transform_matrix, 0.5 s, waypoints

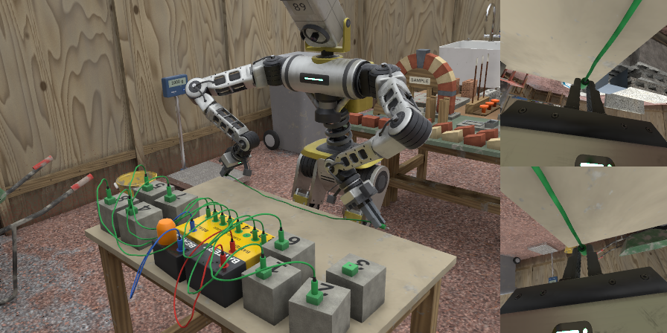R 231 -339 62, -1 -69 -73, 100 -3 2, 13. L 230 323 62, -2 69 -72, -100 -4 -2, 13. Base. Camera 1355 965 724, -65 -67 -35, -70 71 -5
right matrix: 0.038 0.999 -0.009 0.231 0.726 -0.033 -0.686 -0.339 -0.686 0.020 -0.727 0.062; gripper: 0.013
left matrix: 0.042 -0.999 -0.015 0.230 -0.722 -0.041 0.691 0.323 -0.691 -0.018 -0.723 0.062; gripper: 0.013
base: 0.000 0.000 0.000

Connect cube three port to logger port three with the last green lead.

right matrix: 0.374 0.926 -0.053 0.377 0.785 -0.347 -0.513 -0.327 -0.494 0.150 -0.857 0.184; gripper: 0.000
left matrix: 0.360 -0.931 -0.057 0.375 -0.792 -0.337 0.509 0.310 -0.493 -0.138 -0.859 0.183; gripper: 0.000
